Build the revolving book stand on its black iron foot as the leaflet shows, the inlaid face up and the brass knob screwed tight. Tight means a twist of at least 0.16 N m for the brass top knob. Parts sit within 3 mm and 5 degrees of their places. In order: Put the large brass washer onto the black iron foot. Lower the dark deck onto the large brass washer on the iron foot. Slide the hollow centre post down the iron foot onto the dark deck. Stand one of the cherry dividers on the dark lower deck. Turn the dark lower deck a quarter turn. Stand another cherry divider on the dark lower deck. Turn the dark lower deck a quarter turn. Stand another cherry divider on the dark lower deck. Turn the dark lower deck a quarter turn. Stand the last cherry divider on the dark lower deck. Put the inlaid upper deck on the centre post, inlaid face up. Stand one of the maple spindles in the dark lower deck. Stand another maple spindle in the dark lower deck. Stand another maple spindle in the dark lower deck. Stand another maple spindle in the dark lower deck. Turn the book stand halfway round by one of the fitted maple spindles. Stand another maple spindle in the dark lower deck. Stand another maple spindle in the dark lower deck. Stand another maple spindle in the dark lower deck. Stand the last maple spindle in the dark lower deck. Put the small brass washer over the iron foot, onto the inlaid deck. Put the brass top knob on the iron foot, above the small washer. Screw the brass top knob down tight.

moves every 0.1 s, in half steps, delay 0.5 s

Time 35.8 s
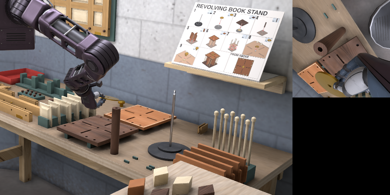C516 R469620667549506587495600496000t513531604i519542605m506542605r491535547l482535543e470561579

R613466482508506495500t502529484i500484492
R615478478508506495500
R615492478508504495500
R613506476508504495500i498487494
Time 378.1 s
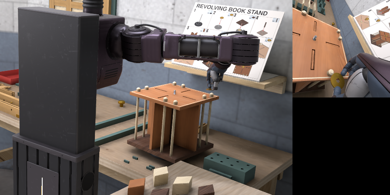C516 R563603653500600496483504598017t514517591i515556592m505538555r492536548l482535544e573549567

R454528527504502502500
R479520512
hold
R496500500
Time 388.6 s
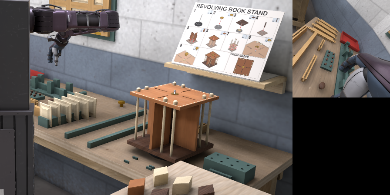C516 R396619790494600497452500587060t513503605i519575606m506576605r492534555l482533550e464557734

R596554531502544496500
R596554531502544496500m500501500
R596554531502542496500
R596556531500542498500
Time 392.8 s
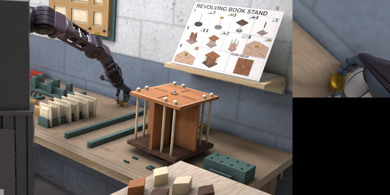C516 R478669814500600500563500578039t513512605i520564605m505565605r492534556l482533550e445586744

Rt501511498i499494499m500496498r500500498l500500498
Rt501517496i499491498m499492497l501500498
Rt501518496i499491498r500500497l501500498
Rt501519495i499490497m500490497l501500498
Ri499490498r500500498
Rr500500498l500500498
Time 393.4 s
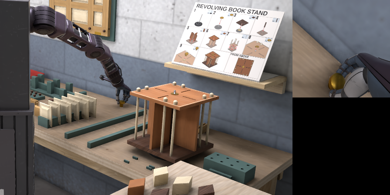C516 R478669814500600500563500578032t513516605i520560605m506561605r492534555l482533550e445586744

Rr500500498l500500498
hold
Rr500500498l500500498
R496490498
R496474498
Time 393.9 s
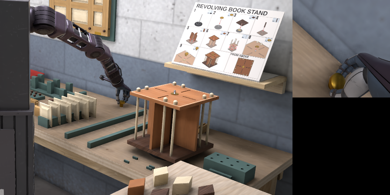C516 R478669814500600500563500578030t513517604i521559605m506560605r492534552l483533547e445586744

R490456497500496500500t502518496r500501498l500501499
R477446494500486500500
R457440491500474500500e552434476
R439440486500464500500
R425442485500460502500m499491497r499501499l500501499
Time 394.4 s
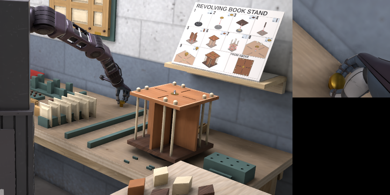C516 R477669815500600500563500578030t513517604i521559605m506560605r492534549l482533544e447584744

R417448484500458502500
R413452484500456500500
R411456484500456500500
R407460484498456500500
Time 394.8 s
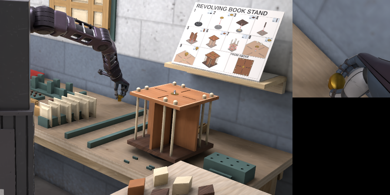C516 R472659814501600501554499584030t513516604i521559605m506559605r492535548l482534543e457572739

R403464485498456500500
R401466483498456500500e502480502
R401468483500456502500e497480510
R399470483500456502500e495484510
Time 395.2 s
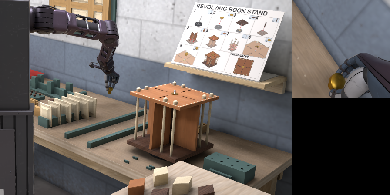C516 R457649811501600501528499596030t513516604i520559605m505559605r491535547l482535543e463566734

R399472483500458500500e491488515
R396474481498458500500
R394476481498456500500
R395478483500458500500
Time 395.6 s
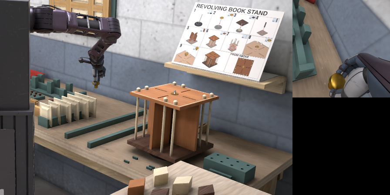C516 R439642808501600500499500600030t513516604i520559605m505559605r491535547l482535543e464562734

R392478481500458500500
R394478481500458500500
R392480481500456500500
R394482481500456500500e453484545
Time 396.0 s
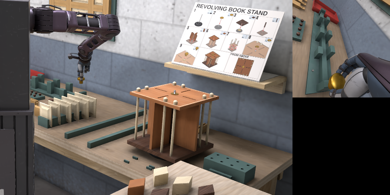C516 R419637805500600500471500596030t513516604i520559605m505559605r491535547l482535543e461560738

R394482481500458500500e449482546
R394482481500458502500e443484546
R392484479498458502500e439488544
R405486483500462502500e441488540
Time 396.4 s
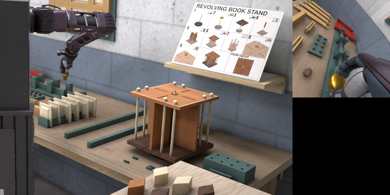C516 R398633802501600500444500583030t513516604i520559605m505559605r491535547l482535543e455559744

R423490485500470502500
R451494489500482500500
R476492494
R494496496500498500500t500519495i498490497r500501500
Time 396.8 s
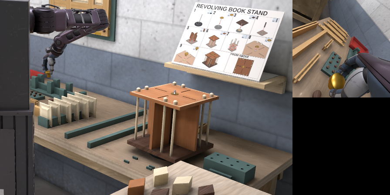C516 R378630799500600500423500564030t513516604i520559605m505559605r491535547l482535543e444555753

hold
hold
R498498496
R498492496e502494500
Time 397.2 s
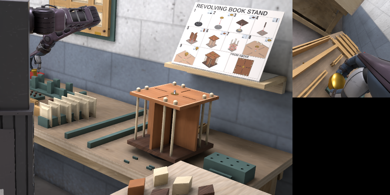C516 R365629797500600500413500549030t513516604i520559605m505559605r491535547l482535543e437554758

R498482496e502484500
R498470498e502472500
R498458498e504464498
R498452498e504460498
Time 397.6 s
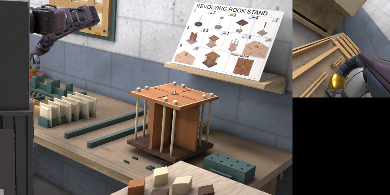C516 R365629797500600500413500548030t512516604i520559605m505559605r491536547l482535543e437554758

R500456496e506462498
R500458496e502462500
R500458498e500458500
R498452498e500452500
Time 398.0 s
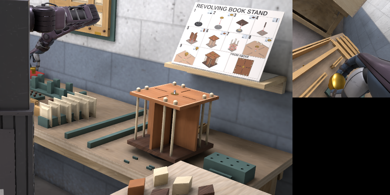C516 R364625797500600500413500549030t512516604i520559605m505559605r491536547l482535543e437550758

R498450498e500450500
R498450496e502452500
R498450496e502452500
R498450496e502452500
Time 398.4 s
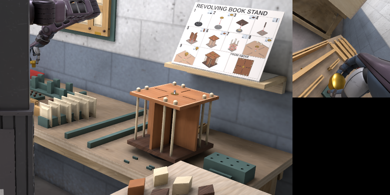C516 R365616797500600500413500549030t512516604i520559605m505559605r491536547l482535543e437542758

R498450498e502452500
R498450498e502452500
R498450498e502452500
R498452496e502452500
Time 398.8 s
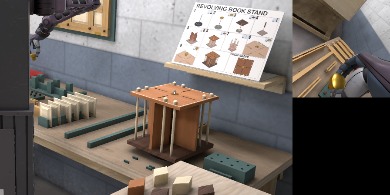C516 R364607797500600500413500549030t512516604i520559605m505559605r491536547l482535543e437532758

R498450496e502452500
R500450496e502452500
R500450498e502452500
R498450498e502452500
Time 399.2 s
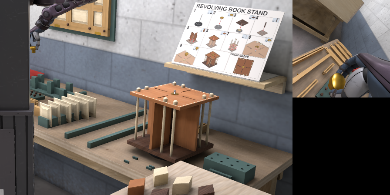C516 R364598797500600500413500549030t512516604i520559605m505559605r491536547l482535543e437523758

R498452498e500452500
R498458496e500456500
R498470496e498464500
R498482496e500480500
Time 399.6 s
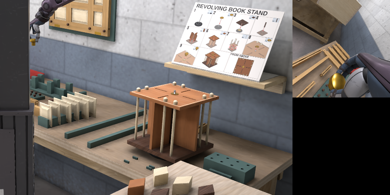C516 R364588797500600500413500549030t512516604i520559605m505559605r491536547l482535543e437514758

Re500492500
hold
hold
hold
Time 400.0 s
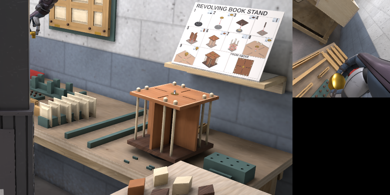C516 R364580797500600500413500549030t512516604i520559605m505559605r491536547l482535543e437505758

B499497495
Rt502519496 B497493487
B494487477
B492482468
B490477460
